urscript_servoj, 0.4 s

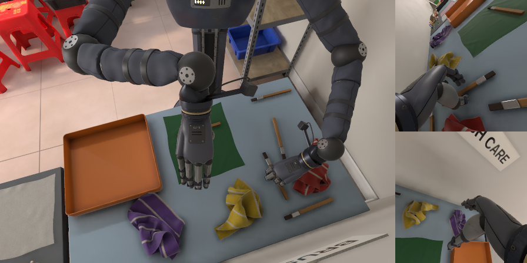R joints 82 18 -73 90 47 -90 66, 611 -14 323, 0 0 -100, 100 0 0, 96, tips 15 -12 123, 21 106 124, 4 106 125, -13 107 122, -28 104 102. L joints 40 43 -53 70 92 -57 -65, 551 248 22, 0 -1 -100, -34 94 0, 32, tips 15 -23 124, 24 -70 126, 6 -70 125, -10 -40 66, -22 -39 60. Torso joints 765. Base. Camera 797 -7 847, -45 -4 -89, -3 100 -3
servoj([1.4231, 0.3063, -1.2737, 1.5789, 0.8240, -1.5772, 1.1534]) # right
rq_move(0) # right
set_thumb([0.015, -0.012, 0.123]) # right
set_index([0.021, 0.106, 0.124]) # right
set_middle([0.004, 0.106, 0.125]) # right
set_ring([-0.013, 0.107, 0.122]) # right
set_little([-0.028, 0.104, 0.102]) # right
servoj([0.6938, 0.7429, -0.9312, 1.2243, 1.6042, -0.9861, -1.1258]) # left
rq_move(171) # left
set_thumb([0.015, -0.023, 0.124]) # left
set_index([0.024, -0.070, 0.126]) # left
set_middle([0.006, -0.070, 0.125]) # left
set_ring([-0.010, -0.040, 0.066]) # left
set_little([-0.022, -0.039, 0.060]) # left
set_torso([0.765])
set_base([0.000, 0.000, 0.0000])

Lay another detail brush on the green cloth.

servoj([0.6897, 0.7337, -0.9358, 1.2139, 1.5904, -0.9732, -1.1304]) # left
rq_move(200) # left
set_thumb([0.015, -0.029, 0.124]) # left
set_index([0.024, -0.064, 0.125]) # left
set_middle([0.006, -0.063, 0.125]) # left
set_little([-0.021, -0.039, 0.059]) # left
